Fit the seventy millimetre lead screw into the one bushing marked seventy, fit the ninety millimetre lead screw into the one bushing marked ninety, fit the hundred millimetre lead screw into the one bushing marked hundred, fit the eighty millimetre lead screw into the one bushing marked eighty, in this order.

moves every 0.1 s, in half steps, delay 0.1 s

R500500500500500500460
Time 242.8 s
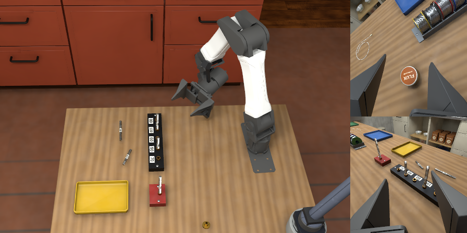C549 R513752473436519426423484562075 L536755306418558499540558571075

R503490493497500496460
R505472483494498491461
R508474472504496489500
R511488466521494490500
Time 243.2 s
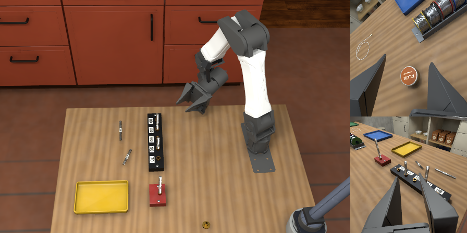C549 R513751473436520426423485562035 L536755306418558499540558571075

R508506462541490491500
R503526467559490490500
R495540472575492487500
R490542479585494486500
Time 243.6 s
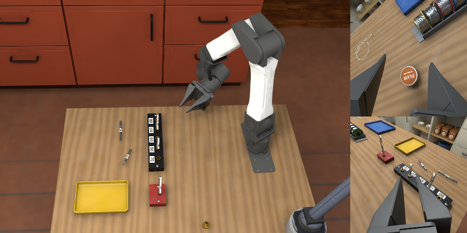C549 R515749467440533427420476555025 L536755306418558499540558571075

R485546484592496483500
R478548491594500482500
R471540499597502484500
R463524506599506487500
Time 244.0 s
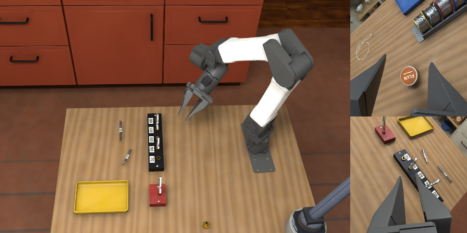C549 R514753460447566446415457530025 L536755306418558499540558571075

R459514511600508491500
R459508511600510493500
R466512516600510491500
R477518518601510483500
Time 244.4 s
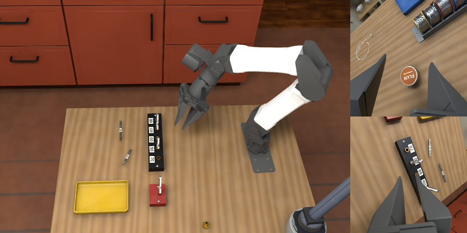C549 R512755455453583471412453507025 L536755306418558499540558571075

R483520521602510481500
R482516523605510484500
R482512523607508486500
R482510523608508488500
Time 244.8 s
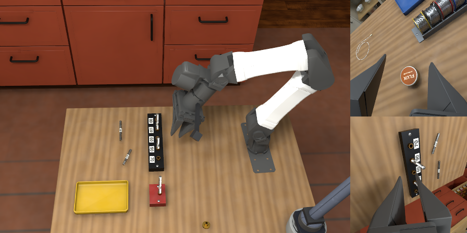C549 R509758451458591507410460482025 L536755306418558499540558571075

R479504520608506492500
R474498514607502494500
R472494513601500497500
R471492511591500501500
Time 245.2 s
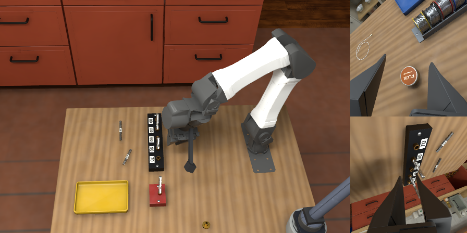C549 R506762448462578549410482460025 L536755306418558499540558571075

R471492507578500503500
R468494503561500504500
R458502503543500505500
R444510507
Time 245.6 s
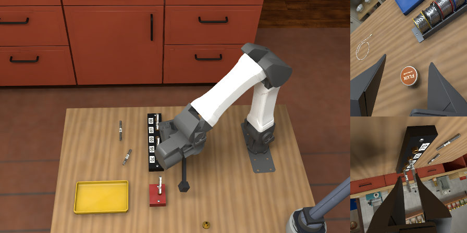C549 R502764447462562569411496455025 L536755306418558499540558571075

R447512511515502508500
R457508509
R464502506503500508500
hold
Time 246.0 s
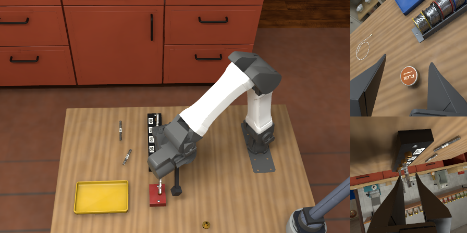C549 R498766448463555574410499456025 L536755306418558499540558571075

hold
hold
R482498501
R488500514504498501500
R495502531506498497500
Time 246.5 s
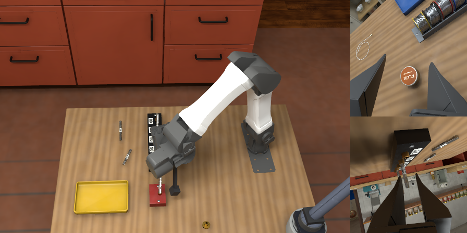C549 R497766448462555574410498455025 L536755306418558499540558571075

R498508547509498494500
R498512559509498492500
R495508556507496493500
R485498545504496499500
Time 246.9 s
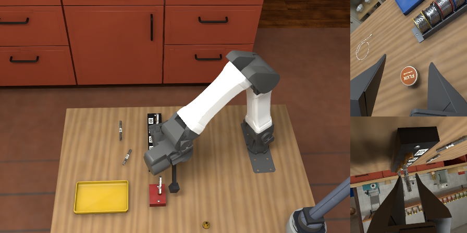C549 R497769453465555576410503456025 L536755306418558499540558571075

R482492527
R484490515
hold
R493490507501498506476
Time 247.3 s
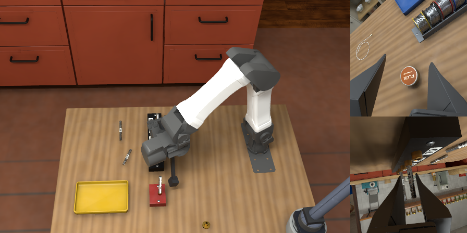C549 R496770458465555576411506455025 L536755306418558499540558571075

hold
hold
R500488510503500504500
hold
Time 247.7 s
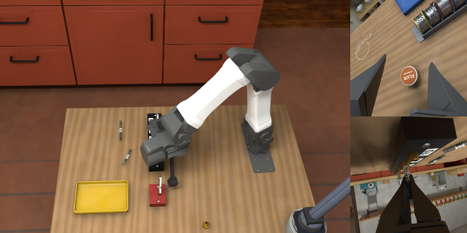C549 R495770457465555576411505455007 L536755306418558499540558571075

hold
R498478511502500502500
R496468513504500501500
R496458513
R496448513
R496442511
R498438511502500502500
R499438504502496502500
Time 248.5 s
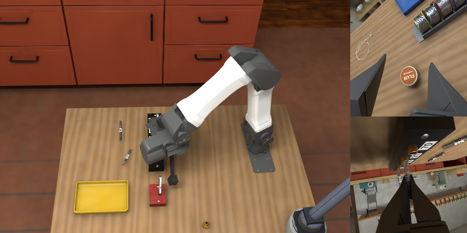C549 R495767458465555576411506454007 L536755306418558499540558571075

R499442494502492502500
R501454480496482503500
R502470463492472501500
R501476455492464501500
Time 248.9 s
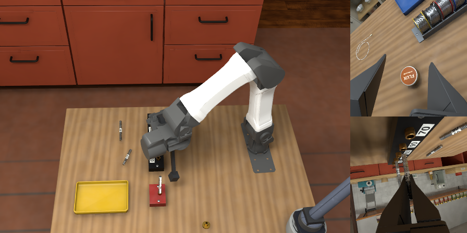C549 R495762456461555574413505451007 L536755306418558499540558571075

R501486447492458499500
R502510449497462494500
R498526454499470492500
R497534460497482496500
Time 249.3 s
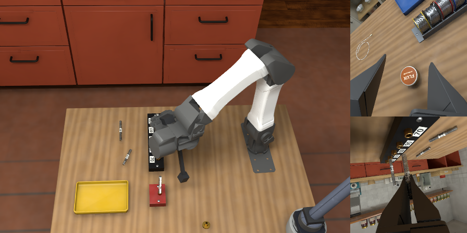C549 R496760451451556567421505438007 L536755306418558499540558571075

R497536468494492501500
R498532478494498503500
R499530484
hold
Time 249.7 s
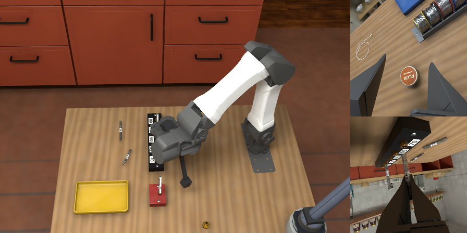C549 R496763447448557564425505435007 L536755306418558499540558571075

R500520490
R500518490496500501500
hold
R501518494
R500520498496502499500
R499522504498504498500
R499524506
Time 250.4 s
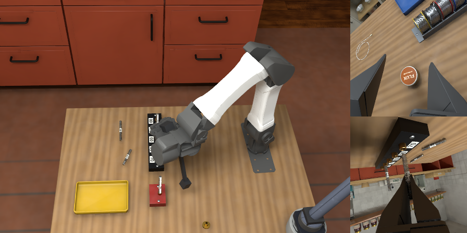C549 R496763447448557564424503435007 L536755306418558499540558571075

R499526506498504498500
hold
hold
hold
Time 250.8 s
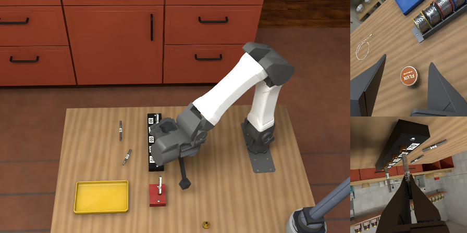C549 R496764448449557564424504436007 L536755306418558499540558571075

hold
R500522502
R500524502
R500526502499502496500
R500528502
R502528500
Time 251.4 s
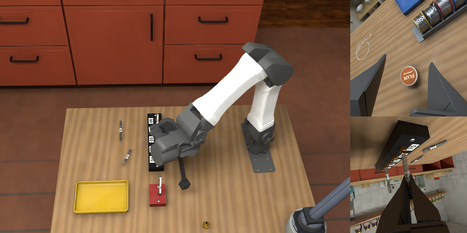C549 R495765448449557564423503436007 L536755306418558499540558571075

R504528499499502496500
R512532500497502492500
R518534501496502487500
R518536501496502488500
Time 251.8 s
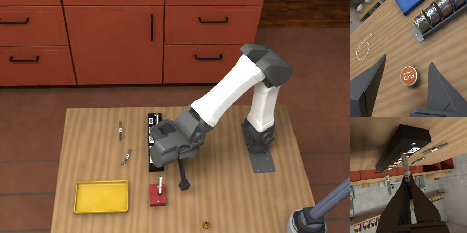C549 R495766448449557565423505436007 L536755306418558499540558571075

R514536502496502490500
hold
hold
hold
hold
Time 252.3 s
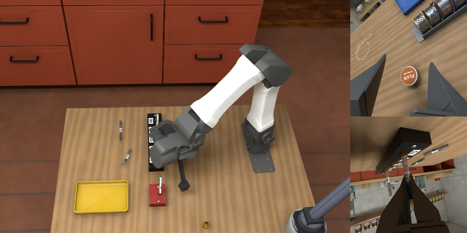C549 R495767448449557565423504436007 L536755306418558499540558571075

R513534494497500492508
R512540490499498492500
R514548489498498490500
R517554491498498490500
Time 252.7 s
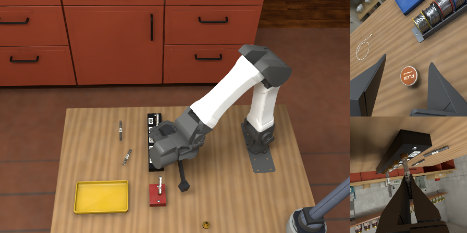C549 R495768447449557564424505436007 L536755306418558499540558571075

R519554491496498488500
R521554490496498488508
hold
hold
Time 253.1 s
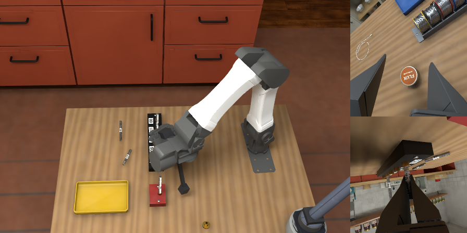C549 R496771447449557565424505436008 L536755306418558499540558571075

R515536491496498490500
R509530492497498494500
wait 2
R507506493495498497517
R507486491496498499500
R507464491494500499500
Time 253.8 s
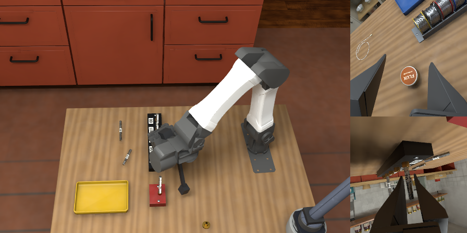C549 R496771447449557564424505435024 L536755306418558499540558571075

R509442490
R506416497493498497500
R501394504493492493500
R500384512489482484500
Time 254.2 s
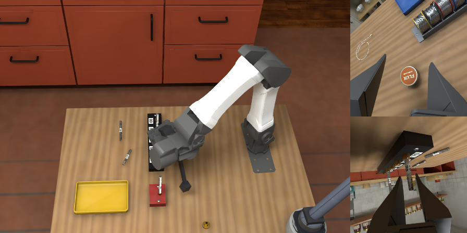C549 R496765447450558564424505436024 L536755306418558499540558571075

R503382518489468471500
R502380522487450462500
R501378518488432453500
R502380514490414451500
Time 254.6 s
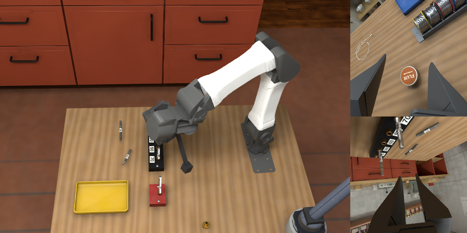C549 R493749449448565555431506428024 L536755306418558499540558571075

R504384512492400453500
R508392513497390458500
R513398514500382465500
R513402516504378475500
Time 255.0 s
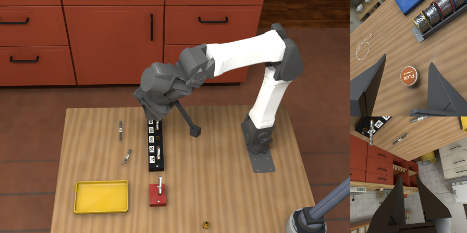C549 R490733453444576532462511408024 L536755306418558499540558571075

R513408518508376485500
R506420525511376490500
R502438534511376492500
R504462550511376494500
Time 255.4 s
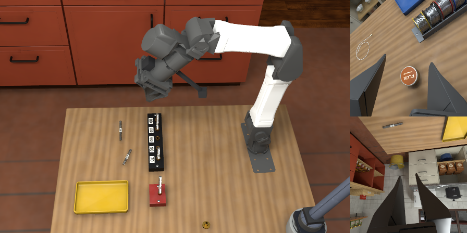C549 R489721458440580506510515402024 L536755306418558499540558571075

R510494561507374493500
R522550559498374486500
R534596543485372480500
R540622524467376485500
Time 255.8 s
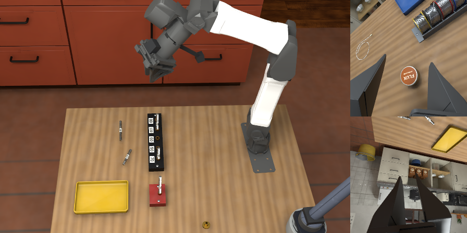C549 R489718470445582483554519418024 L536755306418558499540558571075

R544636507450382494500
R540642497438400506500
R529632493432420519500
R518618489437442525500
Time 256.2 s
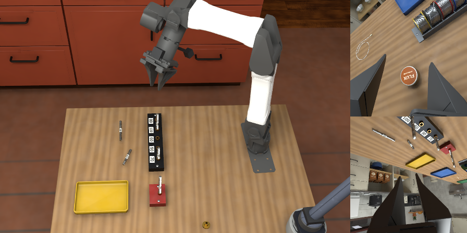C549 R494738477467578447586501448024 L536755306418558499540558571075

R508604487449460523500
R509604490468474517500
R511608494486482511500
R510602498
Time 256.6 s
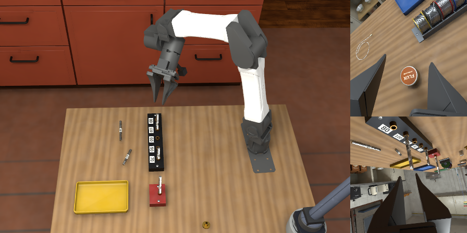C549 R497755477476562426594495465024 L536755306418558499540558571075

R499592506
R490568512
hold
hold
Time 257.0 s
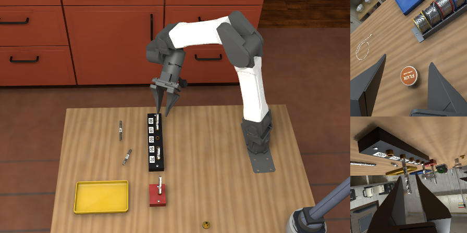C549 R499766476478561424595494468024 L536755306418558499540558571075

hold
hold
hold
R491502485496502503500
R486490466493502505500
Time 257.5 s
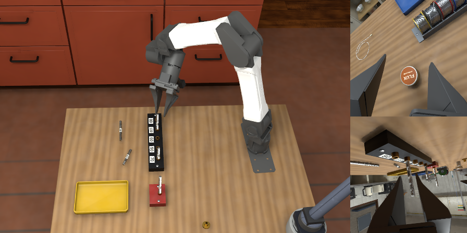C549 R498767477477561424595498469024 L536755306418558499540558571075

R481488448491504506500
R480490440489504506500
R479488445
R479488457495506509500
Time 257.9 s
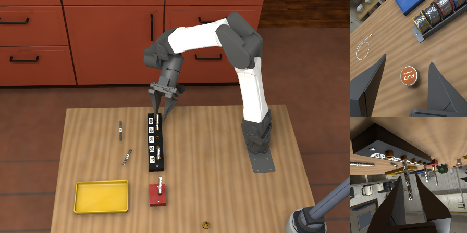C549 R497767471478559422595496469024 L536755306418558499540558571075

R481488473
hold
hold
R491488493499504506476
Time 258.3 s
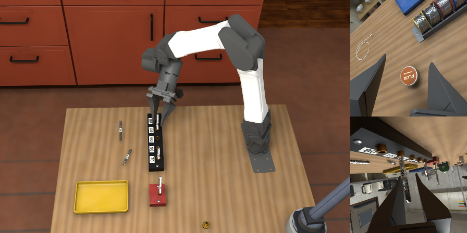C549 R496767468476558422595497468024 L536755306418558499540558571075

hold
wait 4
R500474488498500502500
R498458486498500500500
R498450486
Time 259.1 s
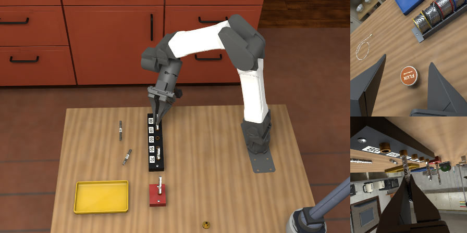C549 R495767468475558422594497467007 L536755306418558499540558571075

R498444486
R500440486
R502440486
R503440483
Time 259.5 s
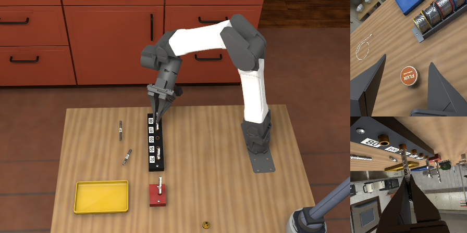C549 R495763468475558423594497467007 L536755306418558499540558571075

R504440477496496503500
R508454462498484500500
R510470450502470498500
R513476435502460498500
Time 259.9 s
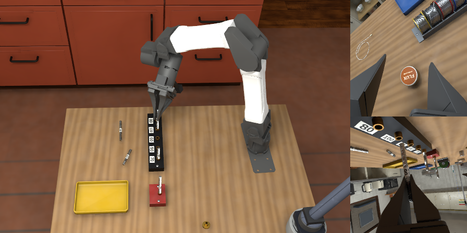C549 R495759465477558422595496469007 L536755306418558499540558571075

R516480424502456500500
R514486425498464502500
R510496427496478503500
R505506446
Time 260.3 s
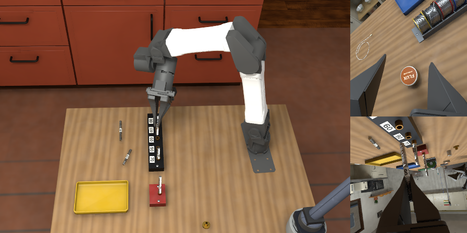C549 R496756454491558419599498488007 L536755306418558499540558571075

R502514461496496503500
R500512478
hold
hold
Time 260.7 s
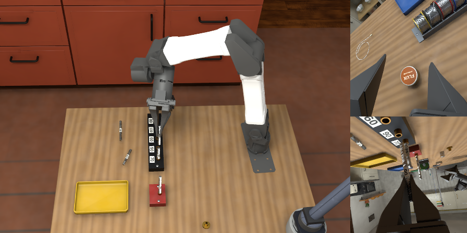C549 R498759450496557418600496492007 L536755306418558499540558571075

hold
hold
hold
R498494488
R498496488497500507500
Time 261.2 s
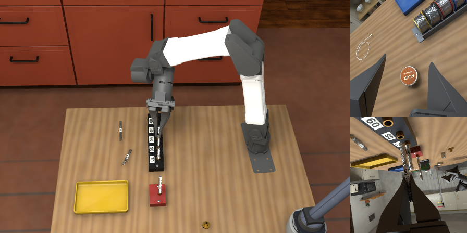C549 R497759450495558418600497492007 L536755306418558499540558571075

R498498486
R498498488
R498496488
hold
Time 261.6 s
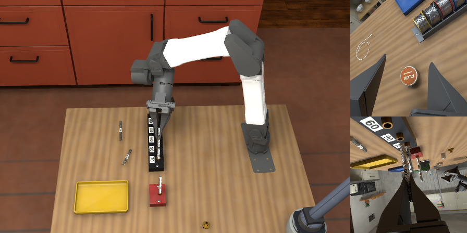C549 R497760449495558418600497492007 L536755306418558499540558571075

hold
hold
hold
hold
R496488490
R497490492
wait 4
R497494492497502507500
R499496492
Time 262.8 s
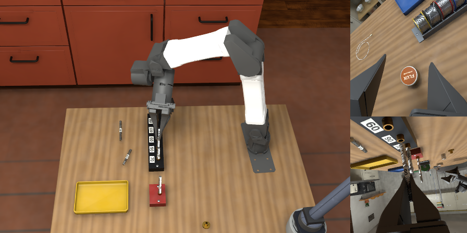C549 R497761449495558418600498492007 L536755306418558499540558571075

hold
R499496492
R495496493
R495498493499502506500
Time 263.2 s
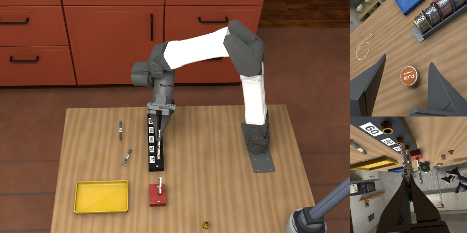C549 R497762449495557418600498492007 L536755306418558499540558571075

R500504498503502506500
R505510503509500503500
R504510501507500503500
R502510500504500501500
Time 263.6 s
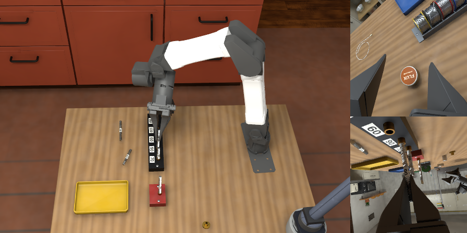C549 R497762449493558419600499491007 L536755306418558499540558571075

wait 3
R505522503505500495508
R507540507507500491500
R508552509508498488500
R510560511508498487500
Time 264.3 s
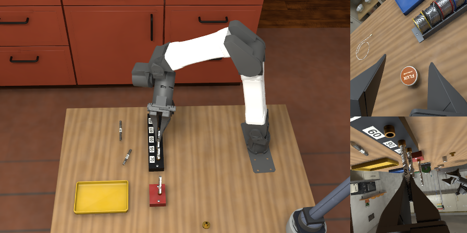C549 R497763449493558419600499491007 L536755306418558499540558571075

R512562510510498486500
R514556510
R512546510511498490508
R514544510
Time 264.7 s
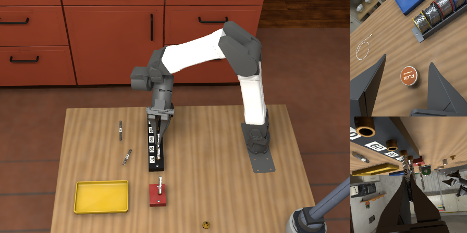C549 R497767449495558419600497492007 L536755306418558499540558571075

R511538506509500492500
R509532505505500493500
R507530505
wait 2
R507516503505500493517
R505500503503500491500
R502470512504500499500
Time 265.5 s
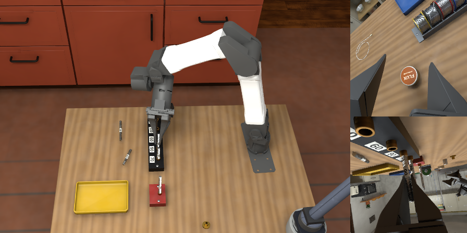C549 R497767449495558419600497491024 L536755306418558499540558571075

R497438519503500506500
R497408521505502507500
R499386518506504511500
R497368507510506525500
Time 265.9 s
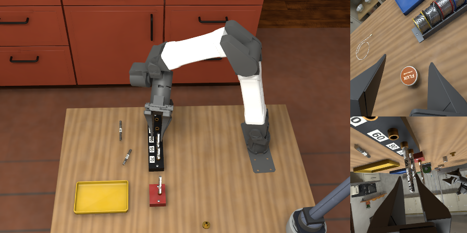C549 R496762451494559419600497490024 L536755306418558499540558571075

R493354493513504538500
R493338485514508548500
R494324479513510555500
R495316470510512557500
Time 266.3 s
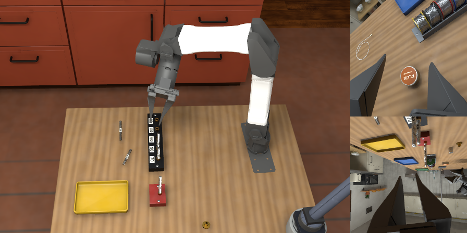C549 R495743451481560423598517489024 L536755306418558499540558571075

R494314466506512558500
R491316461502510559500
R491326449497506555500
R497372421490498536500
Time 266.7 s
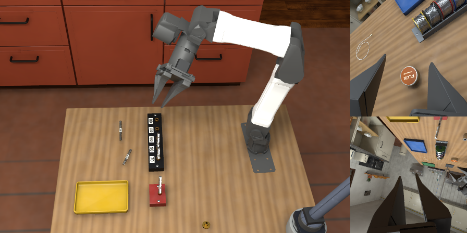C549 R495715445461554426588546487024 L536755306418558499540558571075

R503430396486490514500
R503514394487490482500
R499588411490496455500
R500650439497506436500
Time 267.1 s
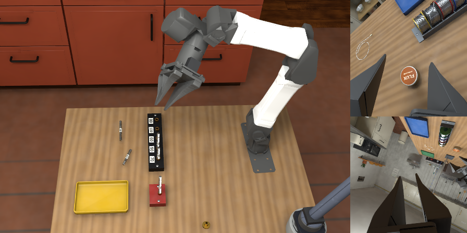C549 R498708431465548420586550492024 L536755306418558499540558571075

R499690460504514424500
R499698472508516428500
R502682477512516437500
R499658482512514451500
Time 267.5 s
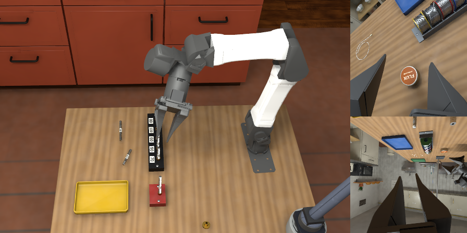C549 R500733424482558421598516490024 L536755306418558499540558571075

R496644487511510466500
R492634491507508479500
R491628493
R489612494
